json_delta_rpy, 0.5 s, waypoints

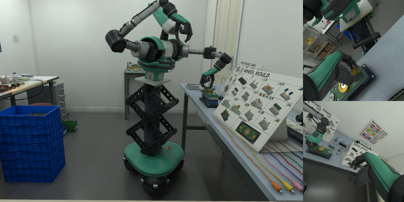R 334 -344 1202, 1 0 -100, 97 26 1, 24, tips 15 27 125, 23 66 126, 6 67 125, -10 40 66, -21 39 59. L 413 -24 903, 2 -1 -100, 96 29 1, 22, tips 18 -26 125, 24 -63 125, 6 -62 125, -10 -43 56, -22 -42 51. Base. Camera 743 -1418 1164, -47 84 -26, 87 49 2

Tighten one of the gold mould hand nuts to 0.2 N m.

{"right": {"position": {"x": 0.1, "y": 0.2, "z": -0.2}, "thumb": {"thumb_x": 0.1, "thumb_y": -0.3, "thumb_z": 0.0}, "index": {"index_x": 0.0, "index_y": 0.1, "index_z": 0.0}, "middle": {"middle_x": 0.0, "middle_y": -0.8, "middle_z": 0.1}, "ring": {"ring_x": 0.0, "ring_y": 0.0, "ring_z": -0.2}, "little": {"little_x": 0.0, "little_y": -0.5, "little_z": -0.1}}, "left": {"position": {"x": 0.3, "y": 0.1, "z": -0.4}, "rotation": {"roll": 0.2, "pitch": -0.2, "yaw": 0.0}, "grip": 0.39, "thumb": {"thumb_x": -3.0, "thumb_y": 6.5, "thumb_z": -0.5}, "index": {"index_x": 0.1, "index_y": -8.9, "index_z": 0.0}, "middle": {"middle_x": 0.0, "middle_y": -9.3, "middle_z": 0.0}, "ring": {"ring_x": 0.0, "ring_y": 2.3, "ring_z": 7.7}, "little": {"little_x": 1.0, "little_y": 2.5, "little_z": 6.5}}, "base": {"forward": 0.2, "left": 0.0, "turn_left": 0.0}}
